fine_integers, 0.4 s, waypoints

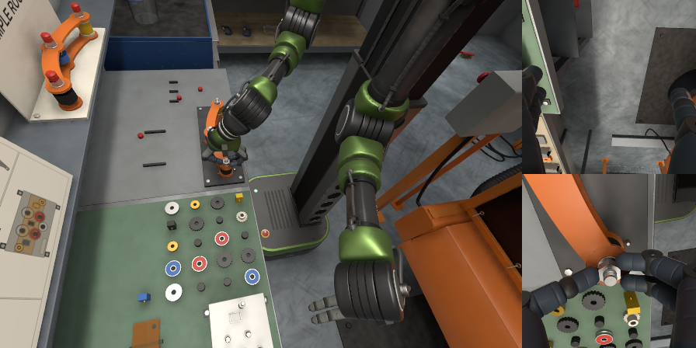R 361 94 64, -6 0 -100, -100 6 6, 16, tips 0 -17 128, 12 14 130, -12 17 130. L 161 540 130, 3 8 -100, -100 7 -2, 126, tips 0 75 145, 12 -74 147, -12 -74 147. Base. Camera 419 519 702, -21 -49 -84, -97 20 12
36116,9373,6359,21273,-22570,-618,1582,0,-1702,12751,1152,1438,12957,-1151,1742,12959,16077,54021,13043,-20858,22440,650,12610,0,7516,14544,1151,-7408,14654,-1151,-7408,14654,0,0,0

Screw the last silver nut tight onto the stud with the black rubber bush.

36208,9409,6367,20341,-23462,-646,0,0,-601,12055,1152,473,12461,-1152,842,12614,16104,54038,13043,-20865,22448,646,12610,0,7519,14542,1151,-7410,14652,-1152,-7410,14652,2,13,2
